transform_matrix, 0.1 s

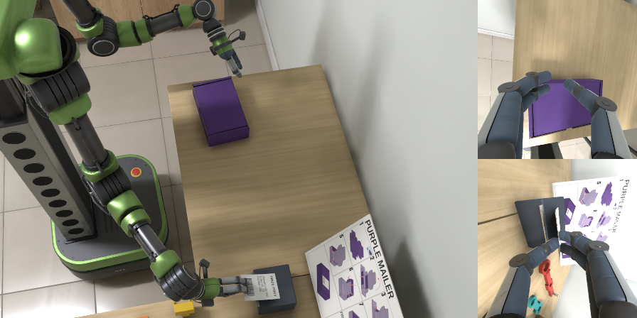R 430 -649 898, 90 -7 -43, 42 -3 90, 0, tips 0 -4 144, 12 9 146, -12 9 146. L 591 81 937, 38 -26 -89, -4 -96 26, 20, tips 0 19 145, 12 -18 147, -12 -18 146. Base. Camera 285 -1038 2434, 13 46 -88, 97 -24 2
right matrix: 0.073 0.425 0.902 0.430 0.997 -0.026 -0.068 -0.649 -0.006 0.905 -0.426 0.898; gripper: 0.000; thumb: 0.000 -0.004 0.144; index: 0.012 0.009 0.146; middle: -0.012 0.009 0.146
left matrix: 0.925 -0.042 0.378 0.591 0.061 -0.964 -0.257 0.081 0.375 0.261 -0.890 0.937; gripper: 0.020; thumb: 0.000 0.019 0.145; index: 0.012 -0.018 0.147; middle: -0.012 -0.018 0.146
base: 0.000 0.000 0.000

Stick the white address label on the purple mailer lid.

right matrix: 0.073 0.349 0.934 0.425 0.997 -0.026 -0.068 -0.648 0.000 0.937 -0.350 0.923; thumb: 0.000 0.001 0.142; index: 0.012 0.003 0.144; middle: -0.012 0.003 0.143
left matrix: 0.925 -0.042 0.377 0.591 0.061 -0.964 -0.258 0.081 0.374 0.262 -0.889 0.936; thumb: 0.000 0.018 0.146; middle: -0.012 -0.019 0.147
